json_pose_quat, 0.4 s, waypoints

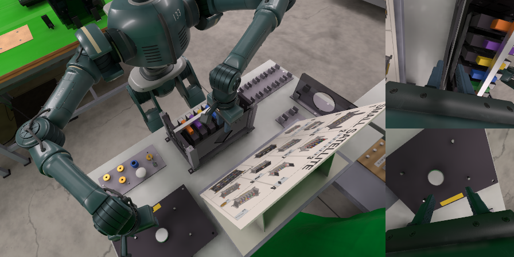R 544 -387 112, 0 0 -100, -27 -96 0, 62. L 447 -7 175, 0 0 -100, -100 0 0, 27. Base. Camera 731 -255 763, -49 23 -84, 57 81 -11
{"right": {"position": [0.544, -0.387, 0.112], "rotation": [0.000, -0.991, 0.134, 0.000], "gripper": 0.062}, "left": {"position": [0.447, -0.007, 0.175], "rotation": [0.000, 0.707, -0.707, 0.001], "gripper": 0.027}, "base": [0.000, 0.000, 0.000]}

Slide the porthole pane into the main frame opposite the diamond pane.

{"left": {"position": [0.464, 0.049, 0.205], "rotation": [0.001, 0.781, -0.624, -0.002]}}
